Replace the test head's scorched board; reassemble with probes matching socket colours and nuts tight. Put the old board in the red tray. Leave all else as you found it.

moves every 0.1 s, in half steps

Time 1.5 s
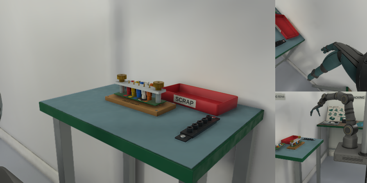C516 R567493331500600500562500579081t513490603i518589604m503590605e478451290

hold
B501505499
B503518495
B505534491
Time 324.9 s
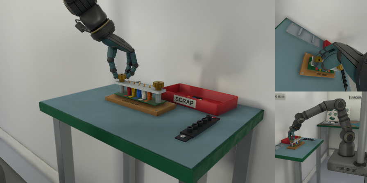C516 R490532411498600500595501530018t513524605i521554606m505555605e450461327

R502500499498630496500
R502500499496630497500
R500500500497628499500
R500500500497624499500
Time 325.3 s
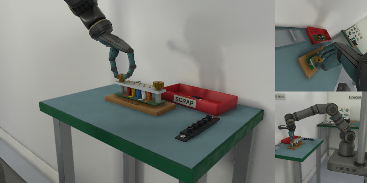C516 R490532411500600501590501457018t513523605i521554606m505554605e451470344

R500500500497614499500
R499500498497580499500
hold
hold
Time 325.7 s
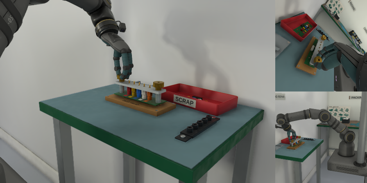C516 R490532411500600500557500418018t513523605i521554606m505554605e454480355

R500500500498504501500
hold
hold
hold
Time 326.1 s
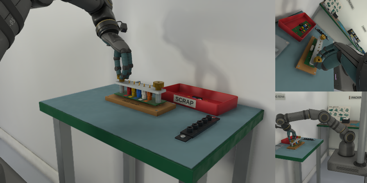C516 R490532411500600500555500417018t514523605i521554606m505554605e454481356

R500498500500494500500t501507498i499495499m500497499
R502498499500482500500t501500500i500499500m500499500
R502498499500452500500t500499500i500501500m500501500
R502498499500418500500t500498500i500501500m500502500
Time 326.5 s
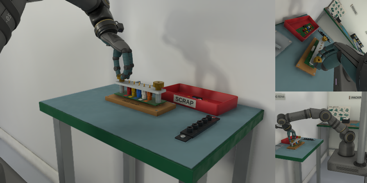C516 R490532411500600500568500426021t514522605i521556606m504555606e453479354

R502498499501386502500t500498500i500502500m500502500
R502498499501368502500t500497500i500503500m500502500
R501498497500360500500t499494499i499507499m500506499
R499498498500358500500t499496499
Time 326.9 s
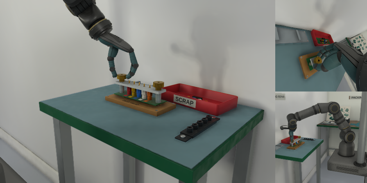C516 R490531411500600499600500493030t514517605i520560606m504560605e450466338

R499500498500358500500t499498500i499503500m501504500
R499500498501360502500i500501500
R499500498501372502500
R502498499503388501500
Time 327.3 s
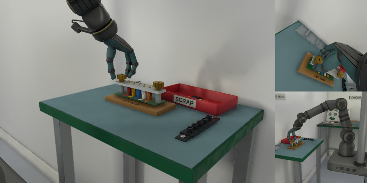C516 R489532411499600498575502566034t513516605i520562605m505563605e451459322

R503498501503400501500
R504498500503406501500
R504498500502408499500
R505498502502406499500
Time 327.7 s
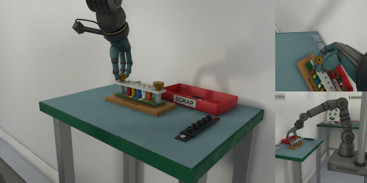C516 R490532411500600499530501596034t513516605i520562605m505563605e452459318

R504498503501392502500
R502498504501374502500
R499498503504360503500
R499498503504356503500
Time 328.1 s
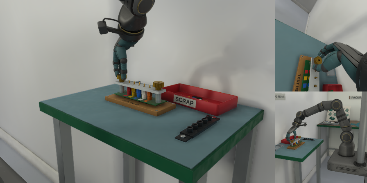C516 R490531411500600499459501591034t513516605i520562605m505563605e461462324

R500498500504362503500
R502500499501376502500
R504500498501412502500
hold
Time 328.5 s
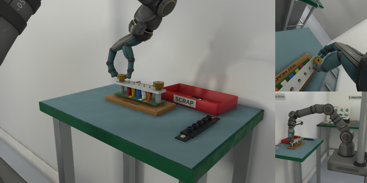C516 R490531411500600500412500547034t513516605i520562605m505563605e473471336

hold
hold
hold
Rt500504500i500498500m500497500
Rt500506500i500495500m500495500
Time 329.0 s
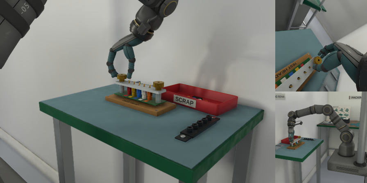C516 R490531411500600500410500544031t513518605i520561605m505561605e474472337

Rt500506500i500495500m500495500
Rt500506500i500495500m500495500
Rt500505500i500495500m500495500
Rt500500499i500495500m500495500
